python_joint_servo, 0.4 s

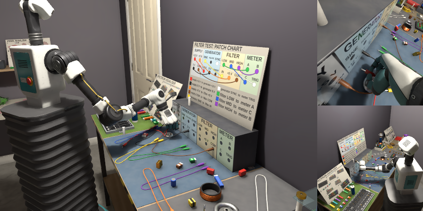R joints 9 35 85 6 -93 120, 415 -547 51, 35 6 -94, -45 -87 -22, 0, tips 19 35 106, 19 55 108, 7 45 63, -10 43 56, -22 42 51. Torso joints 446. Base. Camera -728 -1186 637, 80 52 -32, 53 -84 -3
arm.servo_j([0.160, 0.609, 1.487, 0.106, -1.615, 2.087])
arm.gripper.move(0.000)
arm.move_thumb(0.019, 0.035, 0.106)
arm.move_index(0.019, 0.055, 0.108)
arm.move_middle(0.007, 0.045, 0.063)
arm.move_ring(-0.010, 0.043, 0.056)
arm.move_little(-0.022, 0.042, 0.051)
torso.move(0.446)
base.move(0.000, 0.000, 0.000)

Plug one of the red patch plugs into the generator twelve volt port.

arm.servo_j([0.268, 0.518, 1.315, -0.053, -1.592, 2.152])
arm.move_thumb(0.019, 0.045, 0.100)
arm.move_index(0.021, 0.043, 0.100)
arm.move_middle(0.007, 0.045, 0.062)
arm.move_ring(-0.010, 0.044, 0.056)
